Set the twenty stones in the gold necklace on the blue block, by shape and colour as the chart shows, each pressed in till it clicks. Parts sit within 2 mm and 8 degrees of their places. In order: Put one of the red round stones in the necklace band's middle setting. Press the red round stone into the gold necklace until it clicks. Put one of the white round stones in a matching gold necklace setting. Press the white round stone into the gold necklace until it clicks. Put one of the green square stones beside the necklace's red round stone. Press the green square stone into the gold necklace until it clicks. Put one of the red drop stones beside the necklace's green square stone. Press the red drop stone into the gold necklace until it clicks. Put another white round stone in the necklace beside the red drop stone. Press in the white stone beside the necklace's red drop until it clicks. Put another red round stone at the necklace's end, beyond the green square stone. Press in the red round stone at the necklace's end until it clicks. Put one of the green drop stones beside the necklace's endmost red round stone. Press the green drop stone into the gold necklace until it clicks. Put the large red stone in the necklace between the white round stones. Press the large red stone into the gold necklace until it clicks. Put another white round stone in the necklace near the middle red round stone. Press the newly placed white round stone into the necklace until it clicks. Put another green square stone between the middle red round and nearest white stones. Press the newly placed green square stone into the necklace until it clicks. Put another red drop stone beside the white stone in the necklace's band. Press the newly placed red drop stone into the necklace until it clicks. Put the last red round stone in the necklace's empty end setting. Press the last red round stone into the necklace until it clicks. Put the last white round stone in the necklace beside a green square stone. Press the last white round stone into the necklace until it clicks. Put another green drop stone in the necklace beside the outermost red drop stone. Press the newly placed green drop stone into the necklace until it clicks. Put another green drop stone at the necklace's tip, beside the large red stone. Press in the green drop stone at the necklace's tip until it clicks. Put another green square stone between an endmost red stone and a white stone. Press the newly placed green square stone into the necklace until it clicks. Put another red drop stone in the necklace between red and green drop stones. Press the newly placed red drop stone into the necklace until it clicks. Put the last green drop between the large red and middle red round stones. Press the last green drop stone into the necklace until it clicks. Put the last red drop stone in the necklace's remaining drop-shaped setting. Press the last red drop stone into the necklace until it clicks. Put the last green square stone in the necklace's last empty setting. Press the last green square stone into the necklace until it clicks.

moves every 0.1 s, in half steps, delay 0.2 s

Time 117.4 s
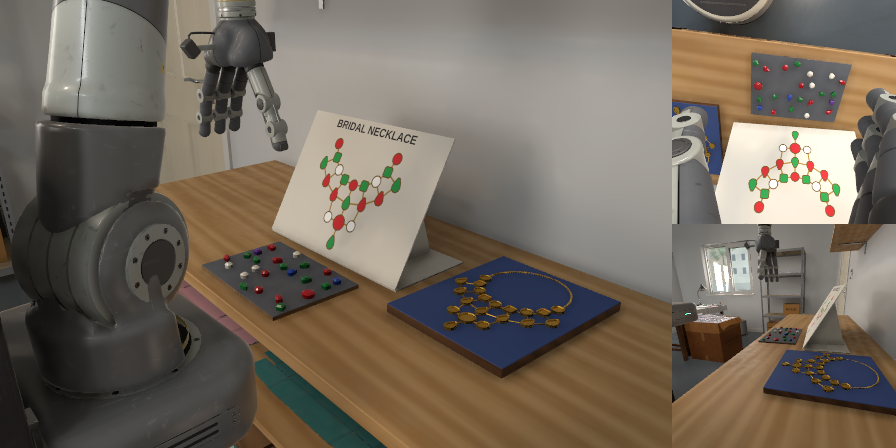C521 R461553499500600500435500576152t500408676i530590678m500590678r470590678e456462402

hold
Ri500503499r500503499
Ri500513494r500513494
Ri500520490r500520490
Ri500528482r500528482
Ri500522485r500522485
Ri500515489r500515489
Ri500508494r500508494
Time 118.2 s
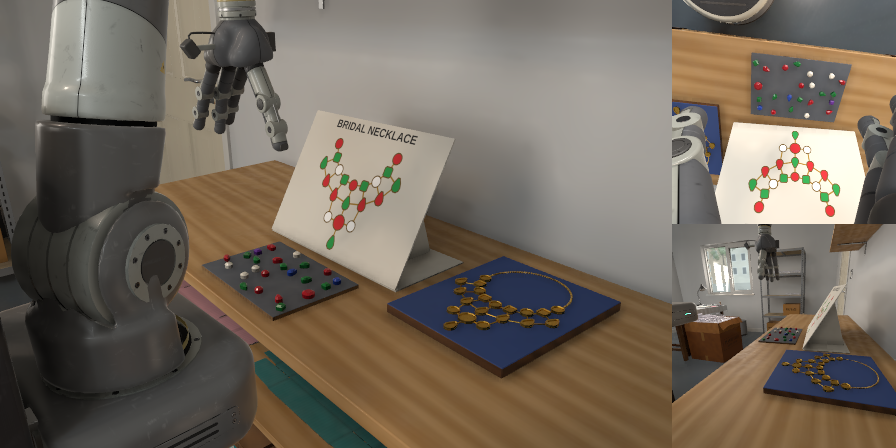C521 R461553499500600500435500576152t500407676i530613666m500590678r470613666e456462402

hold
Rt500501500m500499500
R500502500t500509500m500491500
R500506500t500512500m500488500
R500514500502502501500t500511500m500489500
R500520500502504501500t500509499m500490499
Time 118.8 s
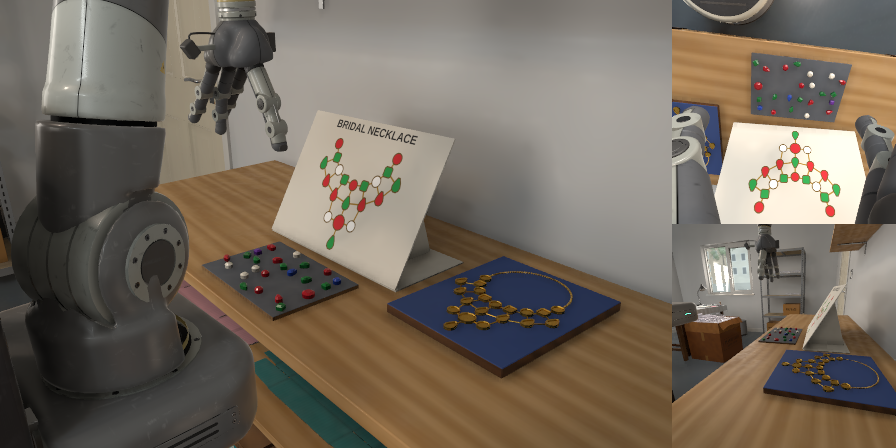C521 R461554499500600500435500576149t500412677i530624658m500585679r470624658e456462402

R500522500t500508499m500489499
R500526503500504500500t500507500m500489500
R500528503502504501500t500507500m500488500
R500530500502504501500t500507500m500488500
R501530498502504501500t500507500m500488500
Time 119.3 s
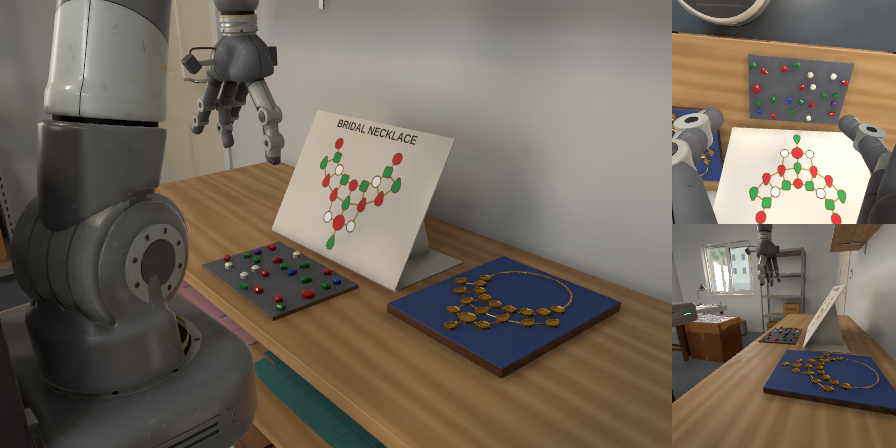C521 R461560499499600500438499578119t500425676i530624658m500567678r470624658e457462404

R500530500502504501500t500508500m500488500
R500528503500504500500t500508499m500488499
R499528502501504498500t500509500m500488495
R500530500503504500500t500510500m500488489
R500530500502504501500t500510500m500486483
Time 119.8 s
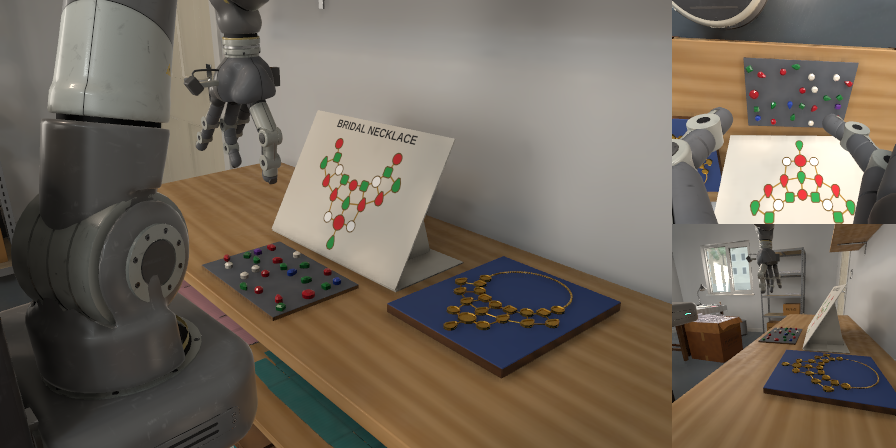C521 R461568499499600501441498581091t500436676i530624658m500549678r470624658e458463406

R502530501502504501500t500510500m500489487
R499532502502504501500t500509499m500490492
R499532502502504501500t500511493m500490498
R500532500502504501500t500512489m500487500
R500532500500504500500t500512485m500489500
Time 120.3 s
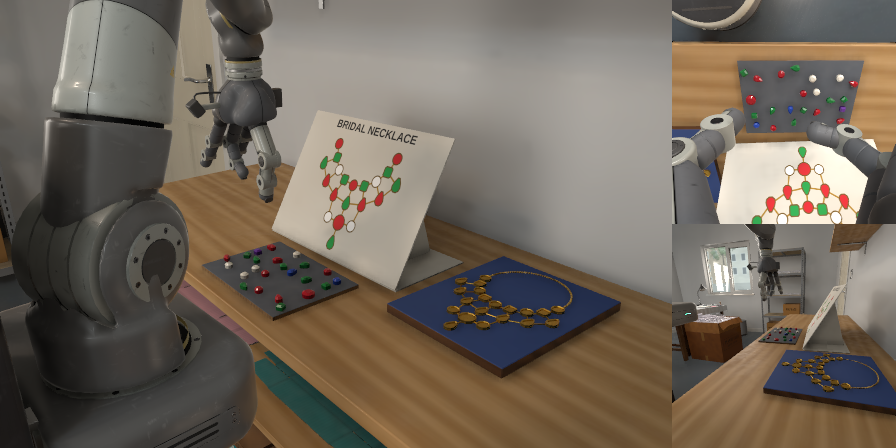C521 R461577500498600502444497583059t500448676i530624658m500531660r470624658e459464409

R499532502501504498500t500513487m500495500
R499532502503504500500t500510491m500497499
R500532500502504501500t500508496
R502534501502504501500t500505499
R500534503502504501500t500505501m500499500
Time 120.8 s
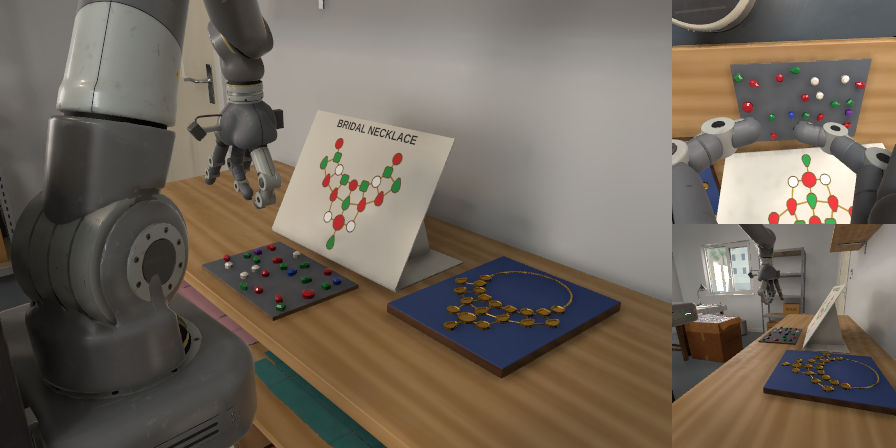C521 R461586500498600503448496585029t500468658i530624658m500519660r470624658e461466413

R500534500502504501500t500507501
R500534500502504501500
R500534500501504498500t500506500
R500536500501504498500t500505500
R499536502502504501500t500501499i500501499m500498499r500501499
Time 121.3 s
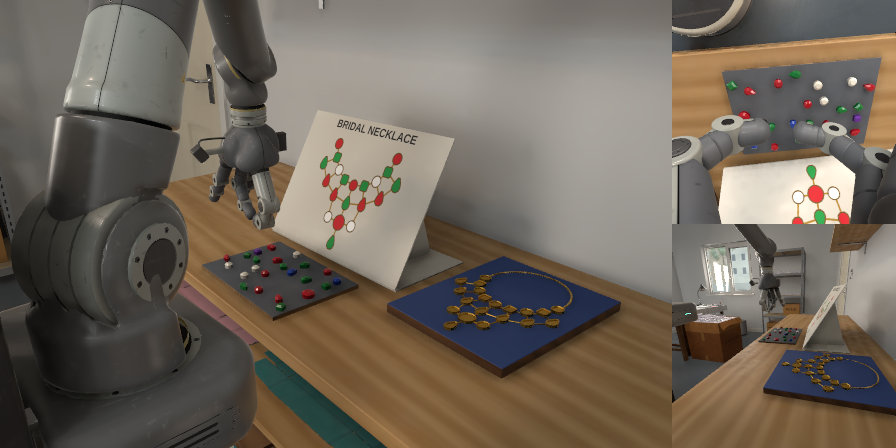C521 R461596501497600504451495587020t500475658i530624658m500518660r470624658e462468417

R499536502502504501500t500502498i500498502m500494497r500498502
R502536501502504501500t500500499i500501499m500498499r500501499
R500536500503504500500t500503499i500499500m500496499r500499500
R500534500503504500500t500501501i500503498m500503502r500503497
R500530500i500504497
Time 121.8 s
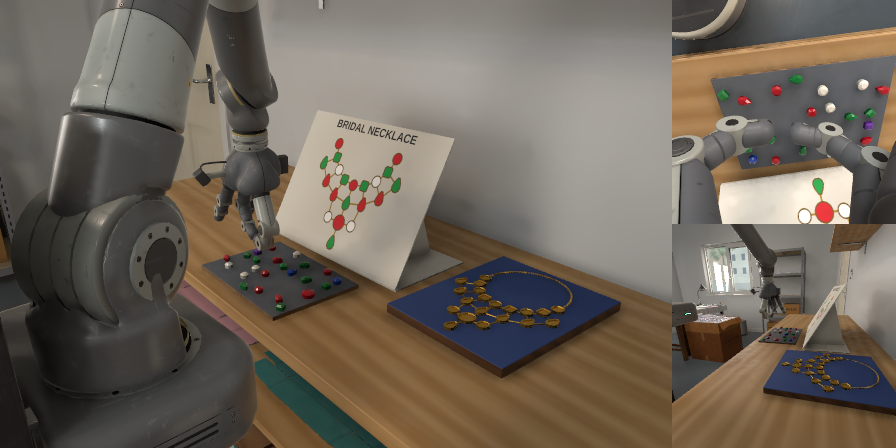C521 R461606501497600505455494589013t500479657i530622659m500515658r470622659e464472422

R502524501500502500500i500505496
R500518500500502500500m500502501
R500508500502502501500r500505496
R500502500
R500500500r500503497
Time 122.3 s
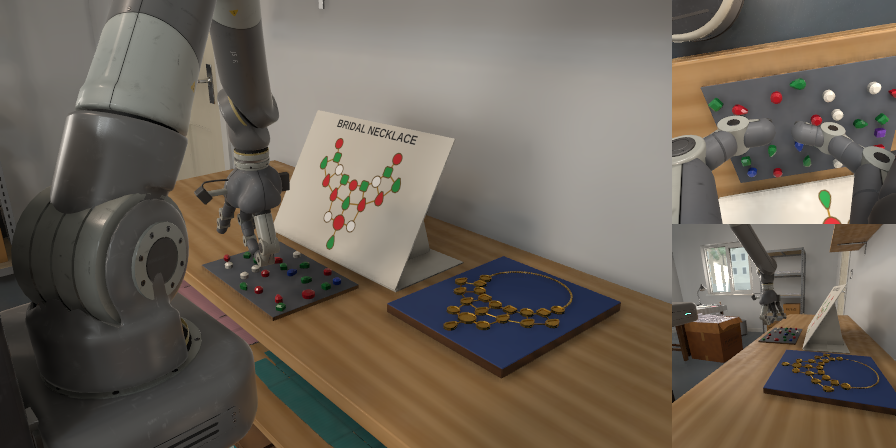C521 R461613501497600506457494590015t500479658i530625657m500517660r470622660e465474427

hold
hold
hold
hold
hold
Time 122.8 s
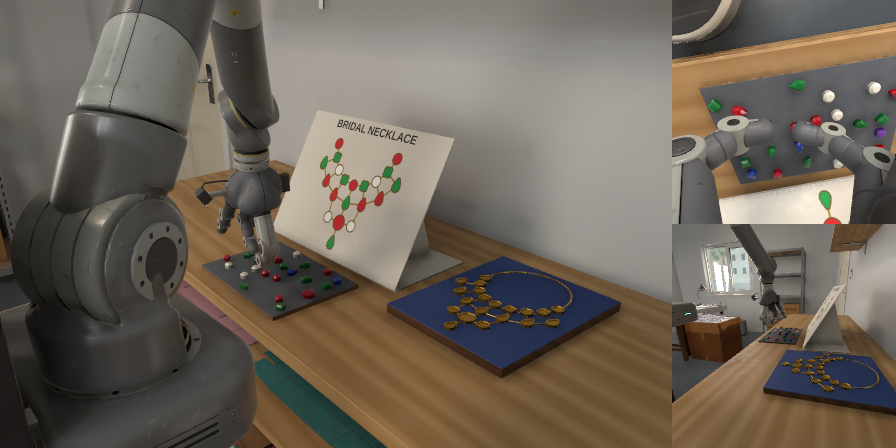C521 R461613501497600506457493590015t500479658i530625657m500518660r470625656e465474427

R501540493
R500574487
R499558492r500499501
R498518496
R500500497501500498500
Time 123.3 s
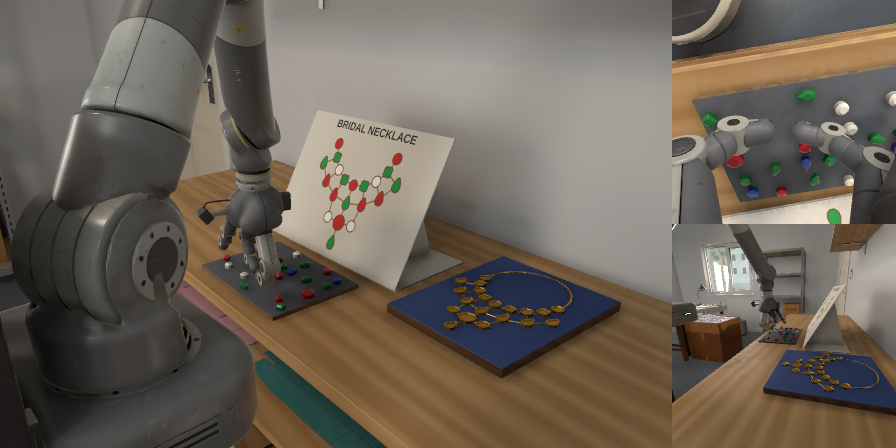C521 R461623500496600506457493590015t500479658i530625657m500518660r470625656e466478431

hold
R500500500
hold
hold
R502492501
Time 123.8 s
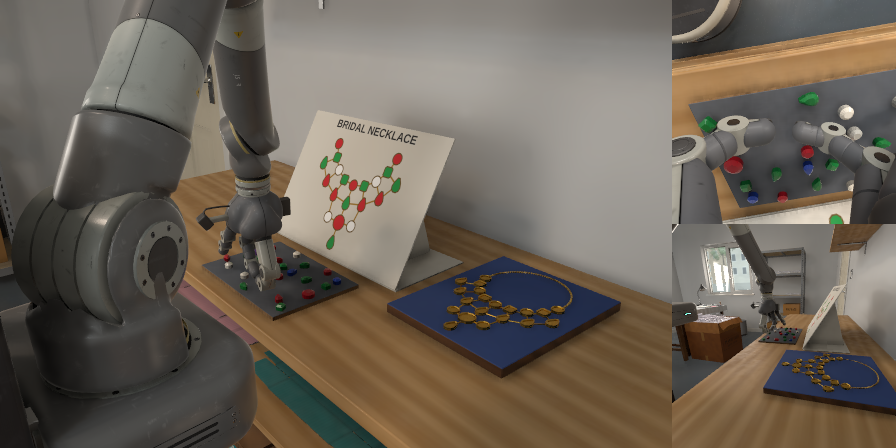C521 R461624499497600506457493590015t500479658i530625657m500518660r470624657e466478432

R513460506
R526426512
R531414516
R528426513
R516456509
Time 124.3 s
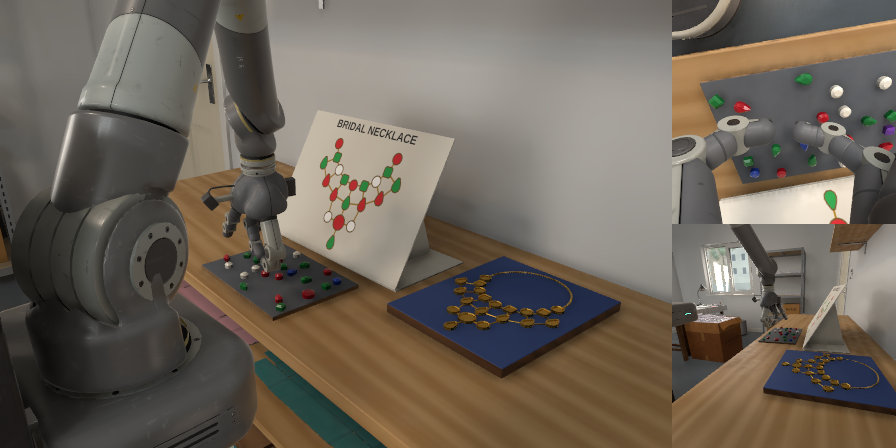C521 R465612501497600507457493590015t500479658i530625657m500518660r470624657e466475427

hold
R502500501
hold
R500506503
R504532520
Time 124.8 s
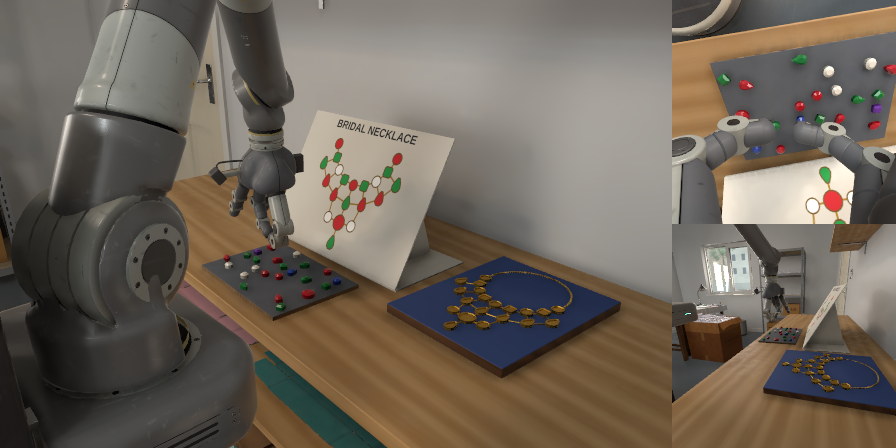C521 R468605503497600506457493590015t500479658i530625657m500518660r470624657e467472423

R506564539
R507586548
R505584544
R503552524
hold
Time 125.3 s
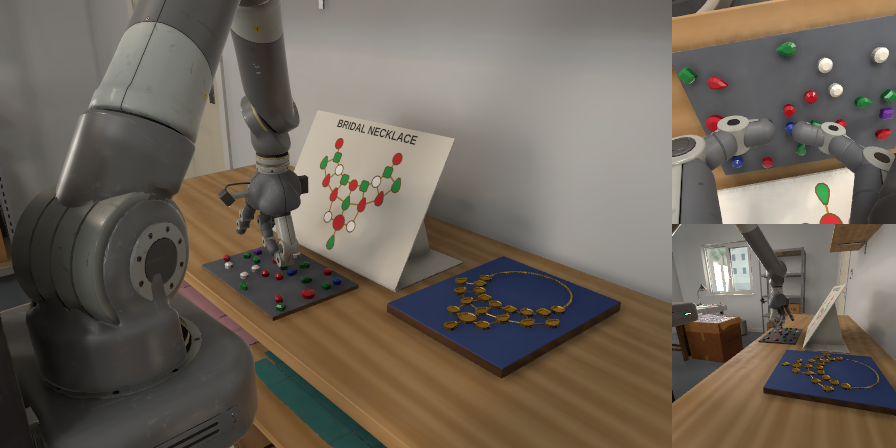C521 R469619511497600505457494590015t500479658i530625657m500518660r470624657e470481433

hold
R500498500
R502502501
R500512500
R501520498
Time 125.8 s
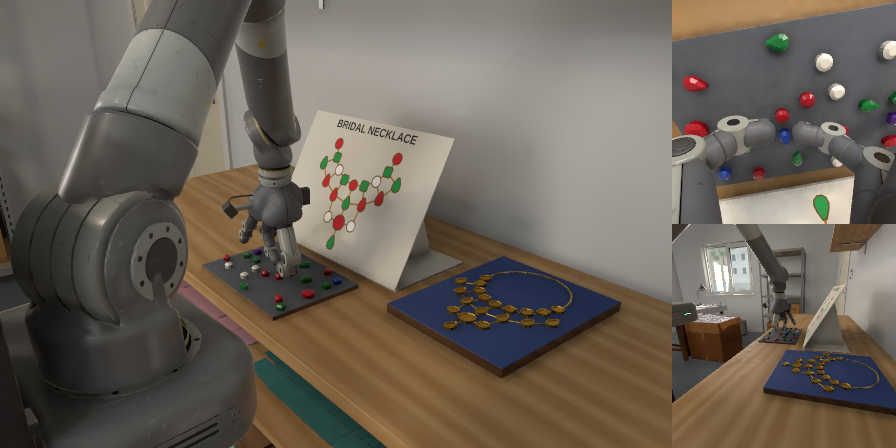C521 R469624513497600506457493590015t500479658i530625657m500518660r470624657e471485438

R500526500
R500524500
R500518500
R500510500
hold
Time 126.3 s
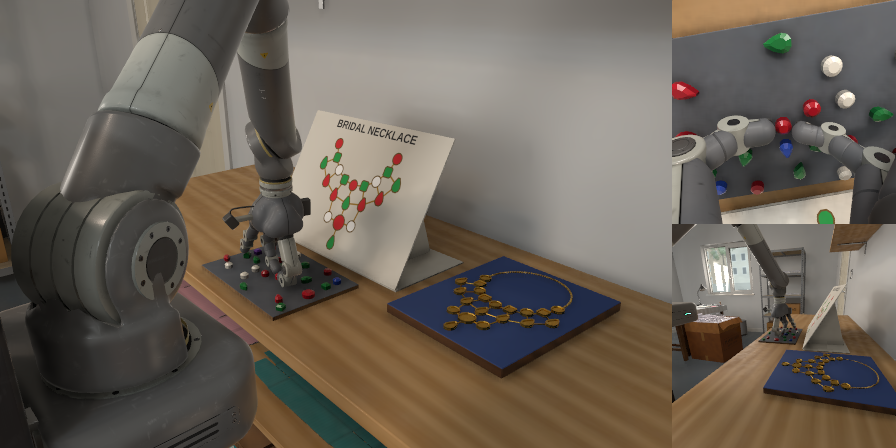C521 R469629513497600506457493590015t500480657i530625657m500518660r470624657e471488441

hold
Rt500499502
hold
Rt500499503
R500500500
R500492500
hold
R500496500
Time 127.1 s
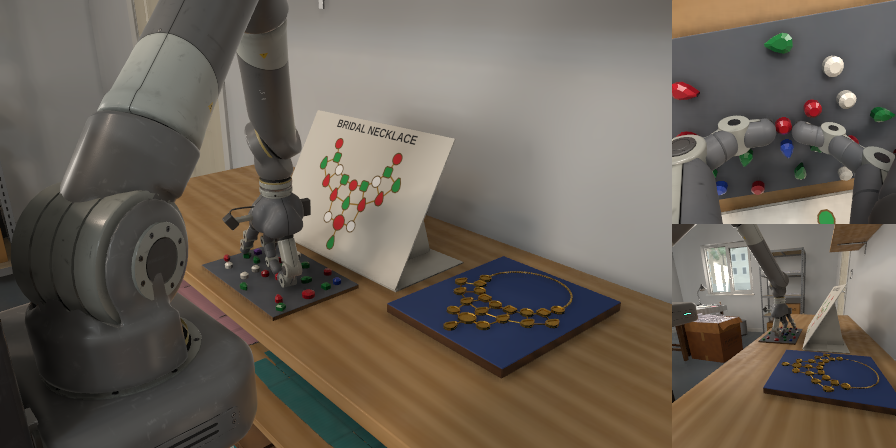C521 R469629513497600506457493590014t500480658i530625657m500518660r470624657e471488441

Rt500500499
hold
Rt500505499m500496500
Rt500506499m500495500
Rm500495500
Rt500501500m500498500
Rt500500499i500498502m500497498r500498502
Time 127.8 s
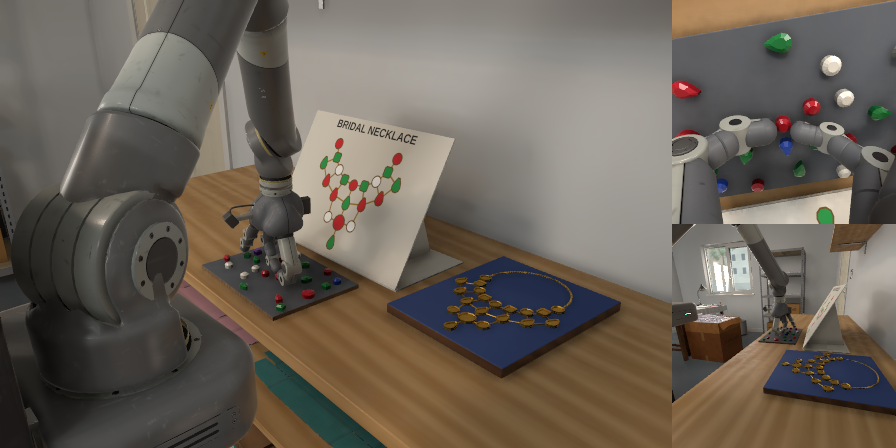C521 R469628513497600506457493590010t500482658i530625657m500515660r470624657e471487441

Ri500496504r500495505
Rt500501499i500495504m500496498r500494505
R500496500m500497499r500496503
R500490500i500497502
R500480500i500495504r500502498
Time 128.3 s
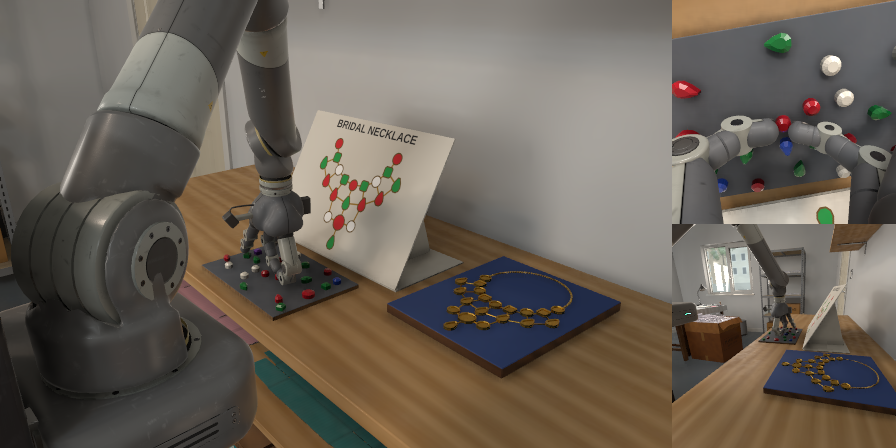C521 R469628513497600506457493590009t500482658i530621660m500514660r470620661e471487441

R503472500
R520472496500506500500
R539478491500510500500
R564488481500504500500
R585496468499494502500
